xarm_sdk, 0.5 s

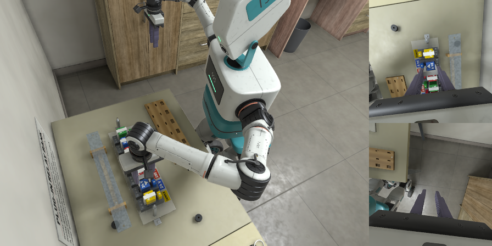R 334 -390 193, 0 0 -100, 25 -97 0, 31. L 466 308 142, 0 0 -100, 96 27 0, 43. Base. Camera 478 678 952, -20 -57 -80, -97 21 10
right.set_servo_cartesian([334.5, -390.1, 192.6, -179.9, 0.0, 14.6])
right.set_gripper_position(204)
left.set_servo_cartesian([466.1, 307.9, 141.9, 180.0, 0.1, 105.6])
left.set_gripper_position(283)
base.move(0.0, 0.0, 0.0)

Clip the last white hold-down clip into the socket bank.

right.set_servo_cartesian([334.4, -390.0, 192.4, -179.9, 0.0, 14.6])
left.set_servo_cartesian([466.2, 307.9, 115.8, 180.0, 0.1, 105.9])
left.set_gripper_position(223)
base.move(0.1, 0.0, 0.0)
